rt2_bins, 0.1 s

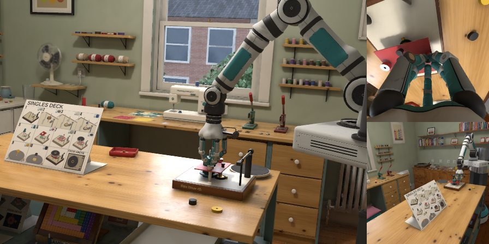R 521 213 123, 0 0 -100, 64 77 0, 14, tips 0 -14 146, 15 -5 146, 9 13 147, -8 12 146, -14 -4 147. Base. Camera -572 1287 538, 75 -64 -17, -64 -77 5

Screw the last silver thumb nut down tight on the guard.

0 128 128 129 128 128 169 233 128 128 128 128 128 128 128 128 128 128 128 128 128 128 128 128 128 128
